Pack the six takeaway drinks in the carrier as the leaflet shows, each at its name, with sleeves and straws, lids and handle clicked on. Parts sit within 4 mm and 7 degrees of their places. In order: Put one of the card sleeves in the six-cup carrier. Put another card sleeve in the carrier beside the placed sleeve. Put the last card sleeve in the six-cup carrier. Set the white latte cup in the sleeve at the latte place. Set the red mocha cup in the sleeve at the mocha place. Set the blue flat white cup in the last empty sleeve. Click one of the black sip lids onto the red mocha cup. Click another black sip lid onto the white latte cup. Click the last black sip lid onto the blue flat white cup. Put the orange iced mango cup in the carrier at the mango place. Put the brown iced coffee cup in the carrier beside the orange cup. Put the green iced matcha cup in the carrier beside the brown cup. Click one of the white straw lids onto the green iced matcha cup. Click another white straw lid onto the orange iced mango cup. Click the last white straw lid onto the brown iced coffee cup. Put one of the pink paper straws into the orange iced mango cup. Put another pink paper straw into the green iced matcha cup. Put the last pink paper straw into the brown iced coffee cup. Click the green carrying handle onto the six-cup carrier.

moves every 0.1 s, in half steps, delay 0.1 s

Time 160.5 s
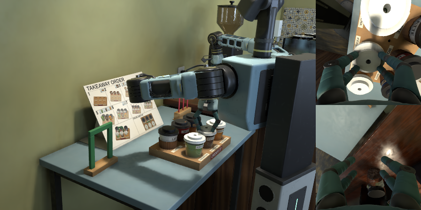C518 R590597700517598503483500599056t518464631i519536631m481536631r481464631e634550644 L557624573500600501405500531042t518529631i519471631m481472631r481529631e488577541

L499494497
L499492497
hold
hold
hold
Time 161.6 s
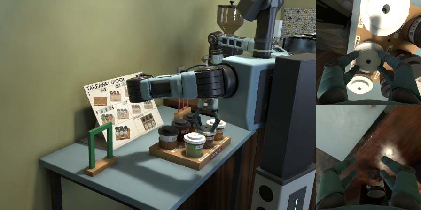C518 R590597700517598503483500599056t518464631i519536631m481536631r481464631e634549644 L557623573500600502405499531044t519530631i519470631m481471631r481530631e488577541

L498470496t500506500i500494500m500493500r500506500
L480464495500502500500t500504500m500495500
L453464493500506500500
L414468492500510500500r500501500
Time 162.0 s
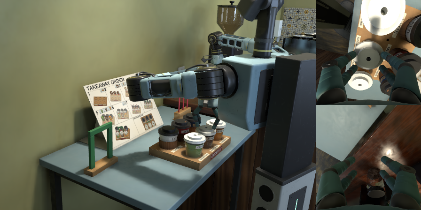C518 R590597700517598503483500599056t518464631i519536631m481536631r481464631e634549644 L556619573500600502405500531055t519536631i519465631m481465631r481535631e488575541

L381470489500514500500
L357474486499516502500
L345476486499518502500
L342476487499518502500
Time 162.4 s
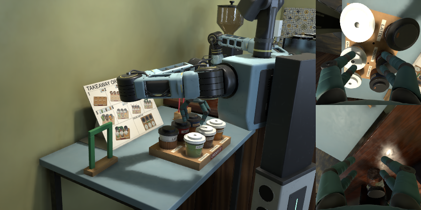C518 R590597700517598503483500599056t518464631i519536631m481536631r481464631e634549644 L540614572501600502407500537056t519536631i519464631m481464631r481536631e480572526

L341476486499520502500
L341476486499520502500
L341478486499520502500
L340478487501518503500
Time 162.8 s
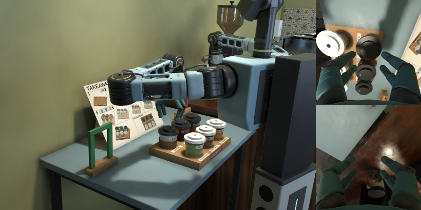C518 R590597700517598503483500599056t518464631i519536631m481536631r481464631e634549644 L515611570501600501412500547056t519536631i519464631m481464631r481536631e476568504

L340478487501518503500
L338478486501518503500
L340478487499518502500
L340476487498518503500e501486487
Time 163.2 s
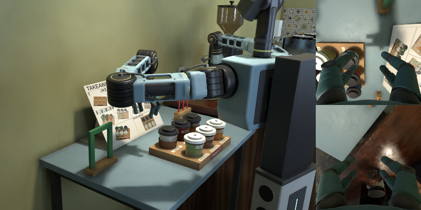C518 R590597700517598503483500599056t518464631i519536631m481536631r481464631e634549644 L489607568501600501417500556056t519536631i519464631m481464631r481536631e477565493

L340478487500518504500
L340478487500520504500
L341478486501520503500
L342478487499520502500
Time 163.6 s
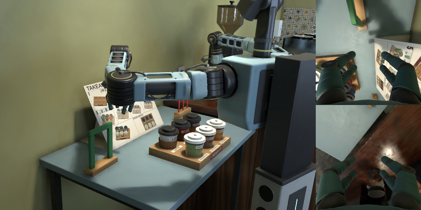C518 R590597700517598503483500599056t518464631i519536631m481536631r481464631e634549644 L464604566501600501423500564056t519536631i519464631m481464631r481536631e477563492

L342476487501518503500
L346478489500518504500
L355478489500516504500
L380484490498514503500
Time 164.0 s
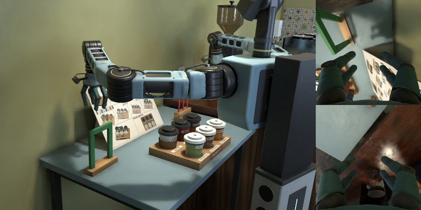C518 R589597700517598503483500599056t518464631i519536631m481536631r481464631e634549644 L438600564502600501430501572056t519536631i519464631m481464631r481536631e476562499

L411488493498510503500
L449492495
L476494497500504504500
hold
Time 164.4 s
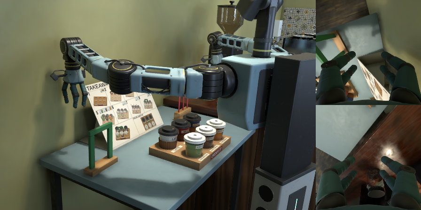C518 R589597700517598503483500599056t518464631i519536631m481536631r481464631e634549644 L421598563502600501435501576056t519536631i519464631m481464631r481536631e476559512

L501498498
L503500499
hold
hold
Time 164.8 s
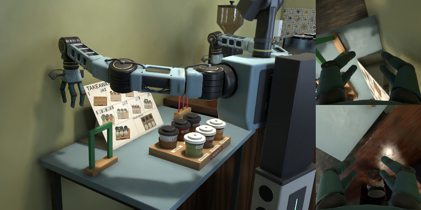C518 R590597700517598503483500599056t518464631i519536631m481536631r481464631e634549644 L420597563500600500436500577056t519536631i519464631m481464631r481536631e476558512

hold
L506498501
hold
hold
hold
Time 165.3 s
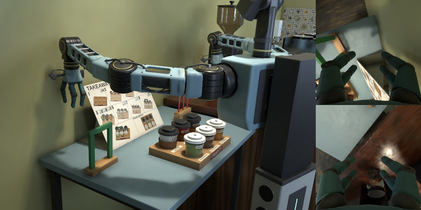C518 R590597700517598503483500599056t518464631i519536631m481536631r481464631e634549644 L420598563500600500436500577056t519536631i519464631m481464631r481536631e476559512

hold
B500498504
B498492516
L504498498 B496484534
B495476551
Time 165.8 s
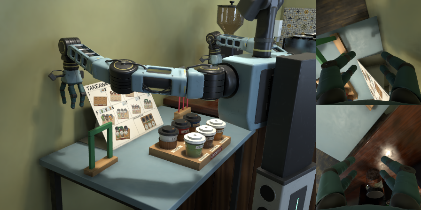C518 R586597701517598503481500598056t518464631i519536631m481536631r481464631e633549645 L420598559500600500434500575056t519536631i519464631m481464631r481536631e477559511

B494470563
B493467569
B493467570
B494470565
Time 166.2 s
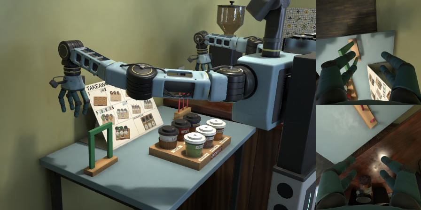C518 R567597701516598506464500593056t518464631i519536631m481536631r481464631e623549653 L429597532500600500422500562056t519536631i519464631m481464631r481536631e492559495

B495475555
B496482540
B498490522
hold
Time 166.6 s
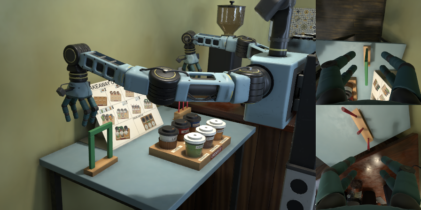C518 R551597698515598508451500587056t518464631i519536631m481536631r481464631e612549660 L439597511500600500414500550056t519536631i519464631m481464631r481536631e508559483

hold
hold
hold
hold
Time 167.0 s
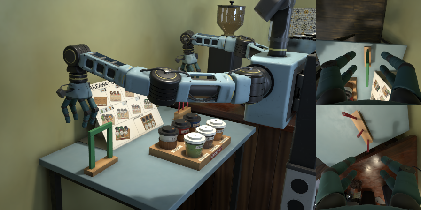C518 R550597698515598509450500587056t518464631i519536631m481536631r481464631e611549660 L439598511500600500413500550056t519536631i519464631m481464631r481536631e509559482

hold
hold
hold
R503502498t500501501i500499500m500499500r500501501
R509520498t500512501i500488500m500488500r500512501
